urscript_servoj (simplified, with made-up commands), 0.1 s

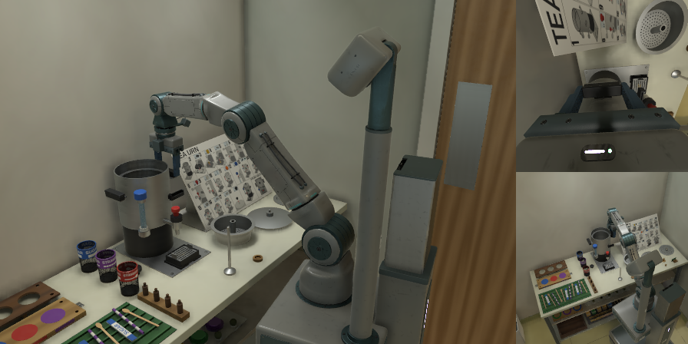R joints 4 38 -15 61 10 82 82, 659 -130 238, 2 0 -100, -98 18 -2, 69. Torso joints 421. Base. Camera -273 1097 842, 41 -83 -38, -90 -44 -1
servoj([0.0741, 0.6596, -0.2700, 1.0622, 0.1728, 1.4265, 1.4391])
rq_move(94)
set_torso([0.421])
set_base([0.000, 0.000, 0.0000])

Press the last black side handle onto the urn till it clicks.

servoj([0.0739, 0.6742, -0.2680, 1.0909, 0.1746, 1.3986, 1.4362])
rq_move(117)
set_torso([0.420])
set_base([0.000, 0.000, 0.0002])
